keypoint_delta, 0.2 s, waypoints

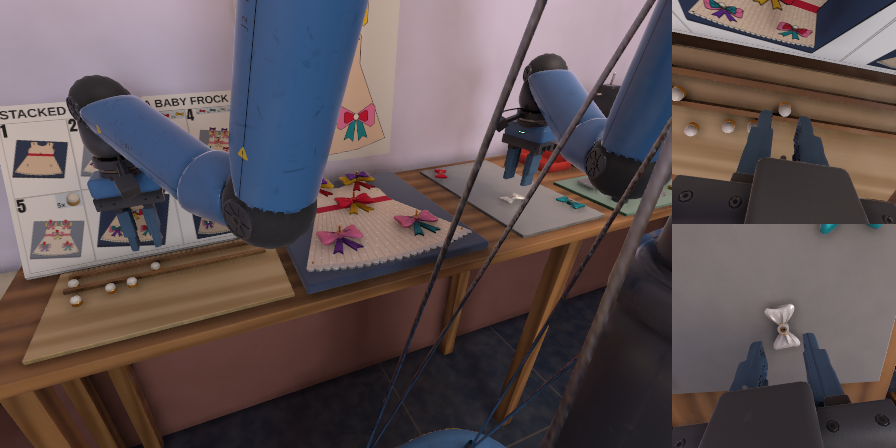R 422 329 785, 0 100 0, 47 0 -88, 37. L -325 328 520, 1 100 0, 93 -1 36, 24. Base. Camera 389, 0 50 87, 100 1 0

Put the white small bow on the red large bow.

R501500500499500501499500501 L500500500 B500500500
